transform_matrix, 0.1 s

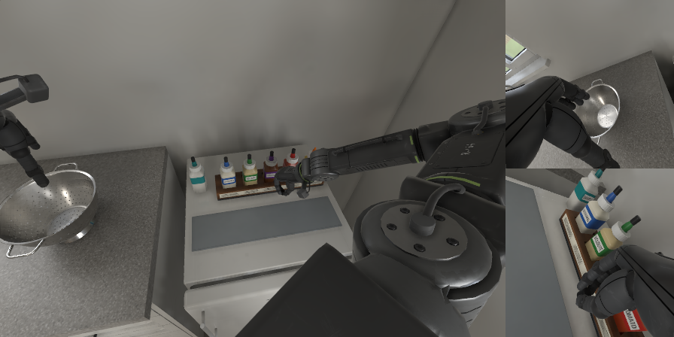R 378 -423 104, -1 0 -100, 99 15 -1, 5, tips 13 29 104, 20 45 105, 6 48 105, -8 33 49, -18 33 44. L 510 31 448, 0 0 -100, -100 0 0, 81, tips 13 10 103, 18 -89 104, 3 -90 105, -11 -90 102, -24 -88 86. Base. Head -42 47. Camera 112 -55 690, 51 -45 -73, -67 -75 0
right matrix: -0.148 0.989 -0.006 0.378 0.989 0.148 -0.003 -0.423 -0.002 -0.006 -1.000 0.104; gripper: 0.005; thumb: 0.013 0.029 0.104; index: 0.020 0.045 0.105; middle: 0.006 0.048 0.105; ring: -0.008 0.033 0.049; little: -0.018 0.033 0.044
left matrix: 0.001 -1.000 -0.002 0.510 -1.000 -0.001 0.001 0.031 -0.001 0.002 -1.000 0.448; gripper: 0.081; thumb: 0.013 0.010 0.103; index: 0.018 -0.089 0.104; middle: 0.003 -0.090 0.105; ring: -0.011 -0.090 0.102; little: -0.024 -0.088 0.086
base: 0.000 0.000 0.000
head: -0.728 0.819

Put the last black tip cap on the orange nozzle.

right matrix: -0.150 0.989 -0.002 0.402 0.989 0.150 -0.002 -0.486 -0.002 -0.003 -1.000 0.151; gripper: 0.000; thumb: 0.014 0.039 0.101; index: 0.019 0.041 0.103; middle: 0.005 0.044 0.103; ring: -0.008 0.034 0.049; little: -0.018 0.034 0.044
left matrix: 0.001 -1.000 -0.003 0.510 -1.000 -0.001 0.002 0.031 -0.002 0.003 -1.000 0.448
head: -0.726 0.818
